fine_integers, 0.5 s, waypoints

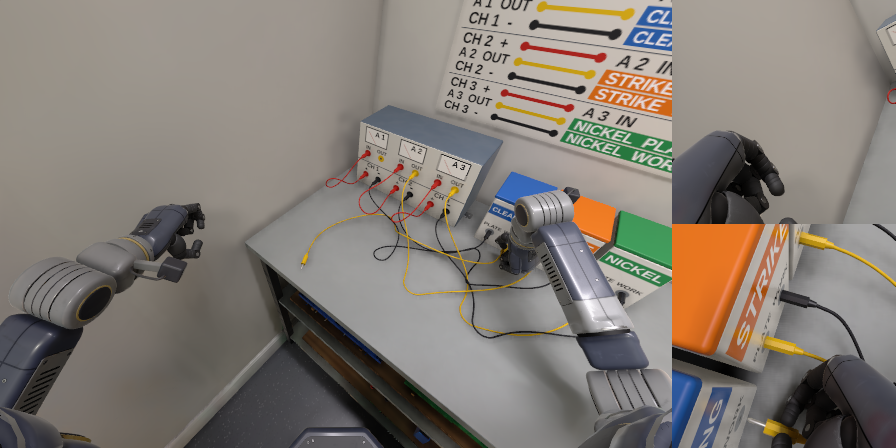R 545 -430 38, 67 10 -74, -56 -58 -58, 0, tips 18 36 106, 19 57 108, 6 44 66, -10 42 59, -21 41 53. L 471 270 180, 48 -14 -87, -88 0 -48, 10, tips 17 -29 106, 18 -65 108, 7 -44 74, -10 -40 66, -21 -39 60. Base. Head 0 46. Camera 113 0 582, 70 0 -72, 0 -100 0
54514,-43044,3843,-23398,11379,-8336,0,1811,3550,10602,1855,5678,10805,622,4366,6606,-967,4209,5863,-2123,4072,5341,47055,26955,17990,-19557,20235,-6538,1046,1749,-2886,10623,1763,-6467,10790,664,-4397,7362,-992,-4039,6578,-2114,-3950,5967,0,0,0,-9,7991

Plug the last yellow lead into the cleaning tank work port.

55114,-43445,3843,-23467,11169,-8017,0,1814,3789,10487,1954,5388,10593,621,4370,6623,-975,4207,5852,-2086,4074,5359,47083,26966,17975,-19557,20234,-6541,1022,1745,-2855,10627,1763,-6452,10783,663,-4398,7372,-976,-4013,6511,-2174,-3958,5932,-2,14,3,-14,8007
